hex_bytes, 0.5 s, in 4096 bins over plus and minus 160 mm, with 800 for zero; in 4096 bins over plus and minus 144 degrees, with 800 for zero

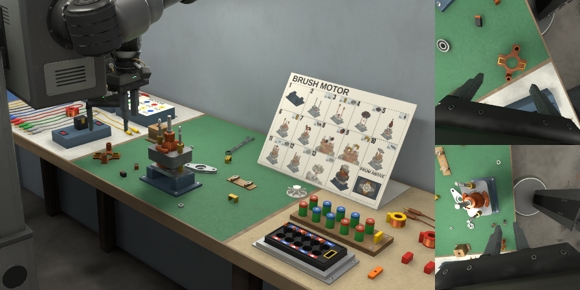R -231 572 1535, 1 100 -1, -60 0 -80, 25. L -335 704 1764, 1 100 0, -100 1 0, 98. Base. Camera 1678, 0 40 92, 100 -1 0

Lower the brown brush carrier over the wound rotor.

80E7FD80D7FF8007FCC6380E8088028008008001BB805800800
